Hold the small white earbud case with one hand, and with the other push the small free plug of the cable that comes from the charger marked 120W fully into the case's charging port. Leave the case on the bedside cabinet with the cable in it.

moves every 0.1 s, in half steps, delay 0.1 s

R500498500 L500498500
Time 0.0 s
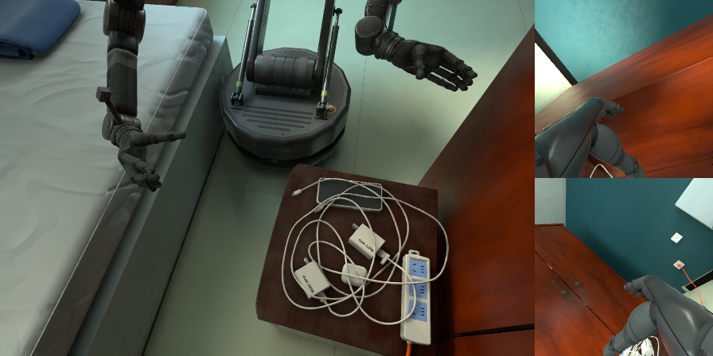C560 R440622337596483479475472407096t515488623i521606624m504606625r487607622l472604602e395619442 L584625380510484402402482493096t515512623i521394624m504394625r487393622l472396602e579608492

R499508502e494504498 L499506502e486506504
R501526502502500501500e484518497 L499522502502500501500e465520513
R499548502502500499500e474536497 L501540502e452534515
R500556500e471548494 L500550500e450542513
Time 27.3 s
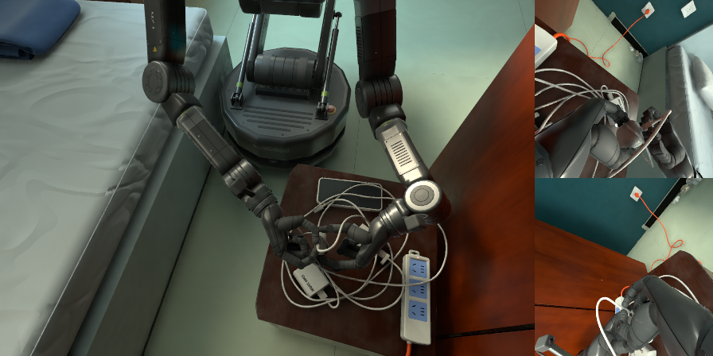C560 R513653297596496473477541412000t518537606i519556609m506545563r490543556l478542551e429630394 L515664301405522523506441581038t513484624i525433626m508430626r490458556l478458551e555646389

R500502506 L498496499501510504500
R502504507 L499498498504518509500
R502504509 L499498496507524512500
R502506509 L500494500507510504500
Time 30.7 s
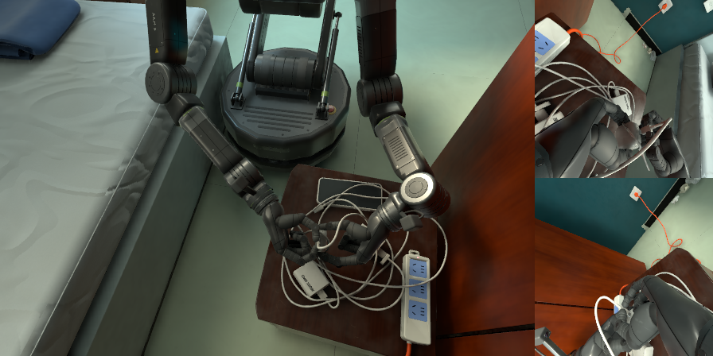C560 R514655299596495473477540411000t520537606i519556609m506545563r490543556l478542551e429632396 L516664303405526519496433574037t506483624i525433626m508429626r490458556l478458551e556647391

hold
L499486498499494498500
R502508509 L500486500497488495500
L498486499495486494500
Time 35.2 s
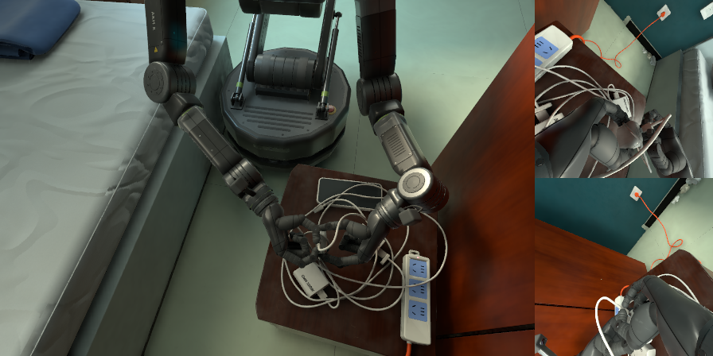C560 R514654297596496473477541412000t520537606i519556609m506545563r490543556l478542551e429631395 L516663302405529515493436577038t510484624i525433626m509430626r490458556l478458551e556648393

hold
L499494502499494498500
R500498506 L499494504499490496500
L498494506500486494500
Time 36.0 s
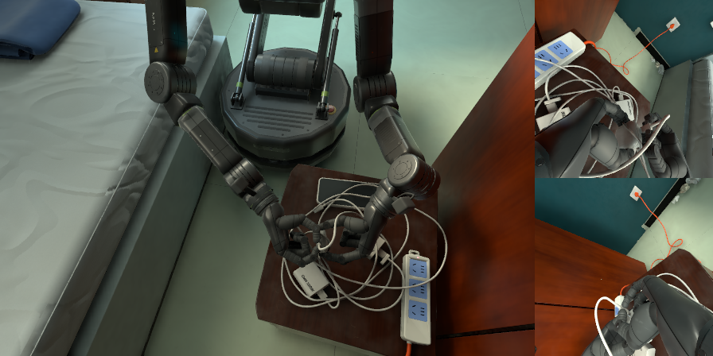C560 R514654298596496473477541412000t520537606i519556609m506545563r490543556l478542551e430631395 L516663302407535502478438575037t509484624i525433626m509430626r490458556l478458551e555650397

L499496498503510505500e524488482
L499496496504514507500
R500500506 L499496498502512507500
L500494500501506504500
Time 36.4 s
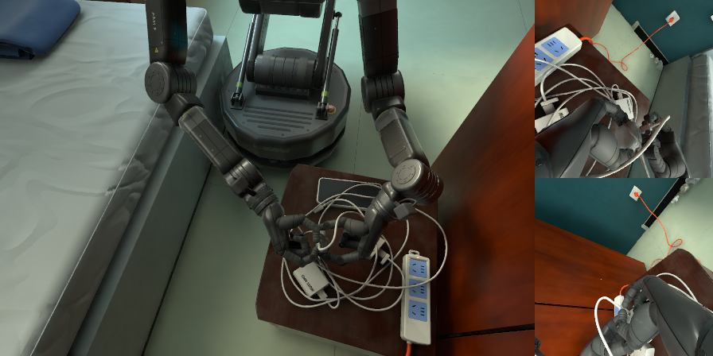C560 R514654298596496473477541412000t520537606i519556609m506545563r490543556l478542551e430632396 L516663302406532509485435575037t509484624i525433626m509430626r490458556l478458551e560649395

L500494500
hold
hold
R502502507 L499494502502494499500
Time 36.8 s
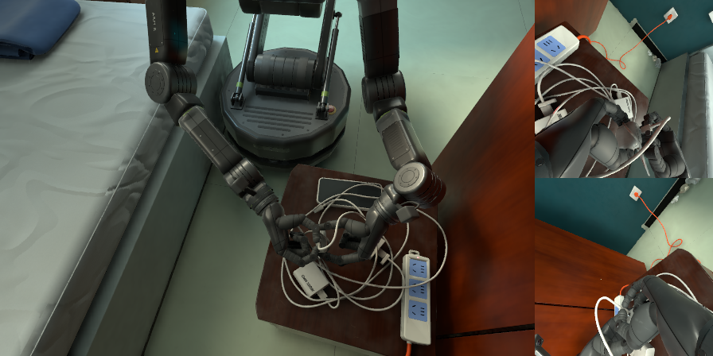C560 R514654298596496473477541412000t520537606i519556609m506545563r490543556l478542551e430632396 L516663302406531510487435575037t508484624i525433626m509430626r490458556l478458551e560648394

R502502509 L499492504504490499500
L497492503505496504500
R500504508 L498494499505504510500
R502506509 L498494499503500503500
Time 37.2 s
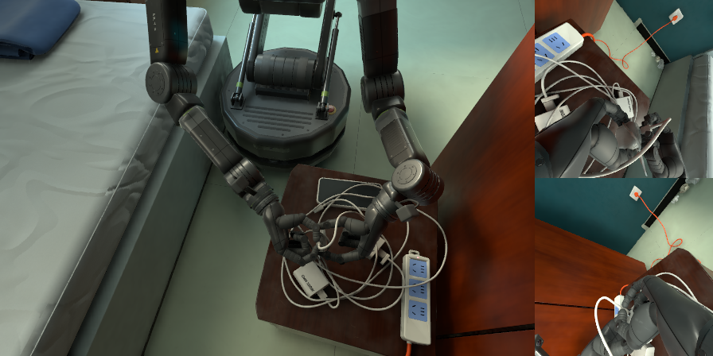C560 R514654298596496473477540412000t520537606i519556609m506545563r490543556l478542551e430632396 L516663303405530508485432572037t508484624i525433626m509430626r490458556l478458551e559649396

R502508509 L498490499501494496500
R501506511 L498488499501496496500
R501508511 L499490498502502501500
R501508511
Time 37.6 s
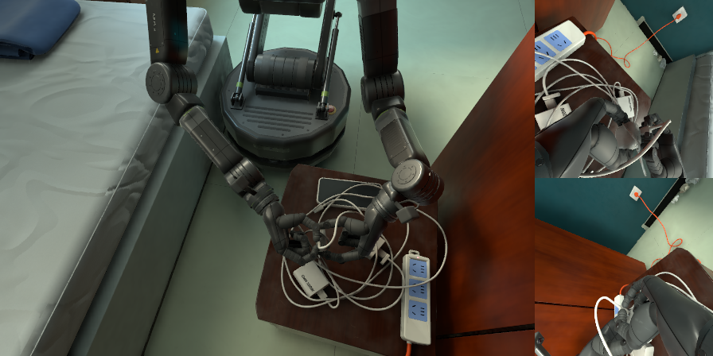C560 R514655299596495473477540412000t520537606i519556609m506545563r490543556l478542551e430632396 L516663303405530508484431570037t507484624i525434626m509430626r490458556l478458551e559649395

L499490498501502502500
L498488499499500502500
hold
L499490498
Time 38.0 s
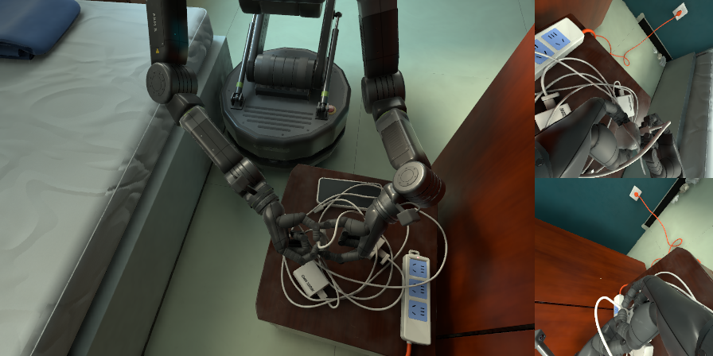C560 R514655299596495473477540411000t520537606i519556609m506545563r490543556l478542551e430633397 L516664303405530509485430570037t506483624i525434626m509430626r490458556l478458551e560648395

hold
R501506511 L499490498499504502500
R500506513 L499490496501506504500
R503506511 L499490496502508507500
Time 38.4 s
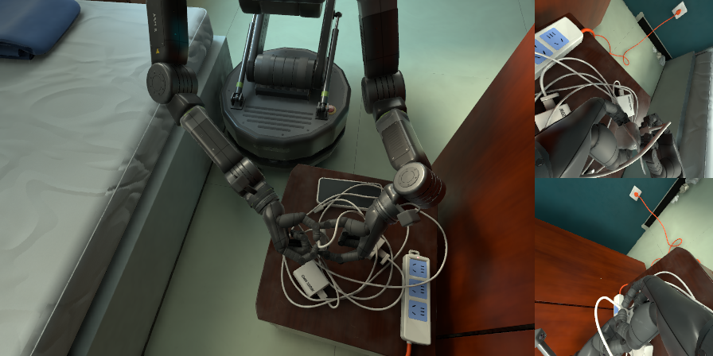C560 R514655299596496473477540412000t520537606i519556609m506545563r490543556l478542551e430633397 L516664303405529511487430570037t505484624i525434626m509430626r490458556l478458551e560648394

R504508509 L499488496500508506500
L499488496499500502500
R501510511 L499488498499492498500
R499510512 L497488497500496500500
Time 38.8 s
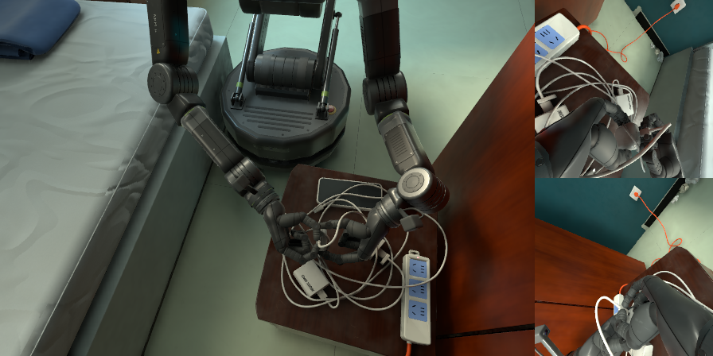C560 R514656300596495472477540411000t520537606i519556609m506545563r490543556l478542551e430634397 L516664303405527514490429569036t504483623i525434626m509429626r490458556l478458551e560647392

R499510512 L497488495501504504500t514457487i496522493m497523491r500499500
R500510513 L497486495499502502500
R502508513 L499486498498496499500
R503508511
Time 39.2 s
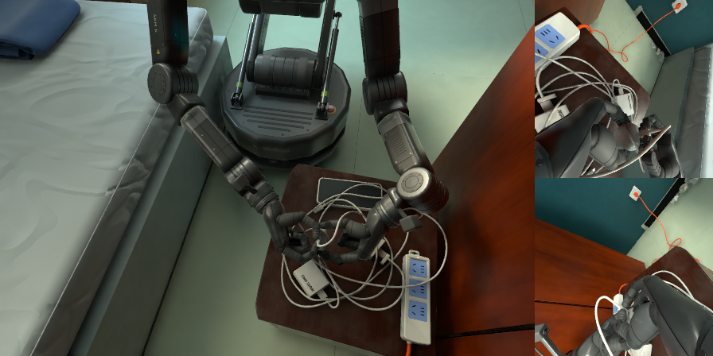C560 R514656300596495472477540411000t520537606i519556609m506545563r490543556l478542551e430634398 L516664303405527514489428569036t502483623i524435626m508429626r490457556l478458551e560647392

Lt516456487i497522492m497525491
hold
hold
hold
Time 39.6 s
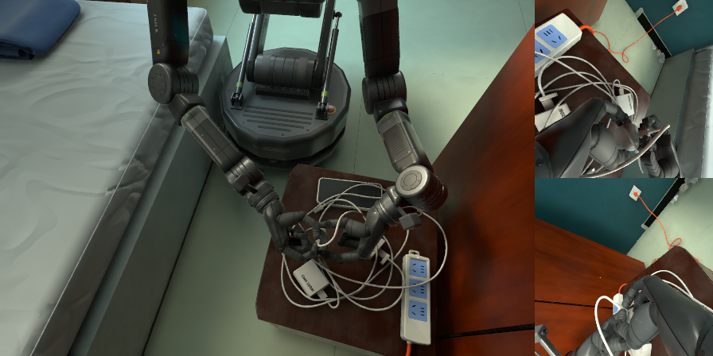C560 R514656300596495472477540412000t520537606i519556609m506545563r490543556l478542551e430634398 L516664303405527513489428569036t501483623i526435626m506429627r490457556l478458551e560648393

R502508507 L497488495491498502500
R501508504 L497490495484494504500
R499508504 L497492497483492510500
R496508505 L494492498488492513500
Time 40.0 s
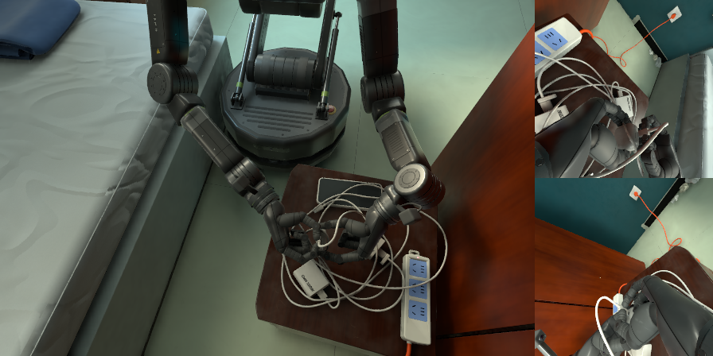C560 R514656300596495473477540411000t520537606i519556609m506545563r490543556l478542551e430634398 L516664303404527508488433573036t501483623i526435626m506429627r490457556l478458551e559649395

L494490500500490508500
R500506508 L497486503512490501500
R501504511 L499484502521498494500
L500482500520506489500
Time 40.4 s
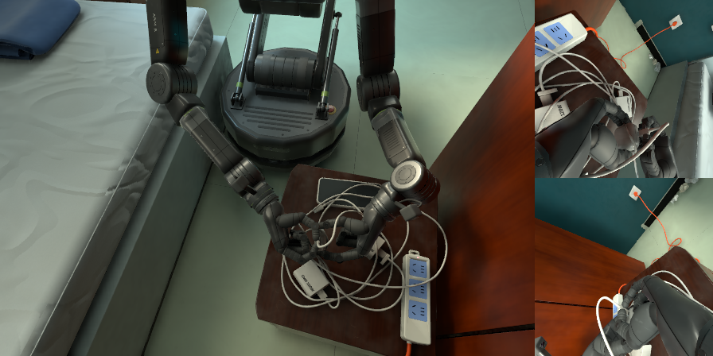C560 R514656300596495473477540411000t520537606i519556609m506545563r490543556l478542551e429633397 L515664303403523503486430570036t502483623i526435626m506429627r490457556l478458551e558650398

R504506509 L501484496510512488500
R506508508 L502486494499516489500
L502488492487514496500
R503508505 L498490491479510502500
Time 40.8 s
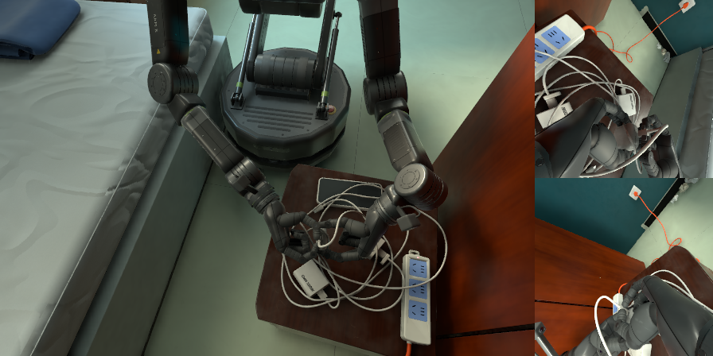C560 R515656300596495473477540411000t520537606i519556609m506545563r490543556l478542551e430634398 L516664303406531513486428567036t501483623i526435626m506429627r490457556l478458551e560647393

R500510506 L495492494487500509500
R498508508 L494490500499490510500
L495488503502490507500
hold
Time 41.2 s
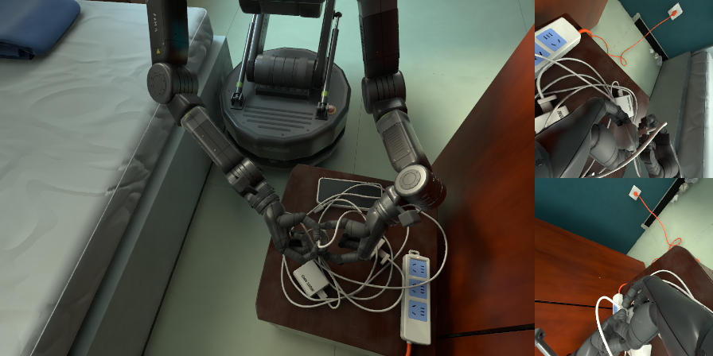C560 R514657300596495473477540411000t520537606i519556608m506545563r490543556l478542551e430633397 L516664303404527510488431571036t501483623i526435626m506429627r490457556l478458551e560648394

hold
hold
R499508510 L496490499500494508500
R497508510 L494490500500492515500
R499508512 L496488501508492509500
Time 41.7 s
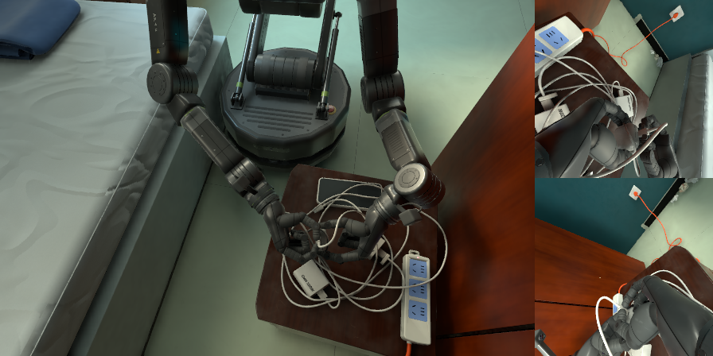C560 R514657300596495473477540411000t520537606i519556609m506545563r490543556l478542551e430633398 L516664303404526508488430571036t501483623i526435626m506429627r490457556l478458551e559649396

L498484499517496499500
R503508511 L500482500517502490500
R505508512 L501482496510508486500
L502486494497510489500t517456486i495523492m499527489
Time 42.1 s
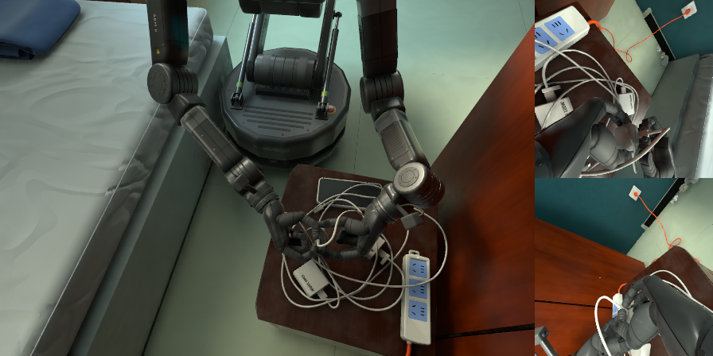C560 R514657301596495473477540411000t520537606i519556609m506545563r490543556l478542551e430634398 L515664304404525508485424563036t501482623i526435626m506429627r490457556l478458551e559648394

R504510507 L501486490483510493500
R502512507 L498490491479506502500
R500512506 L496490493480502511500
R498510508 L494492498492494514500
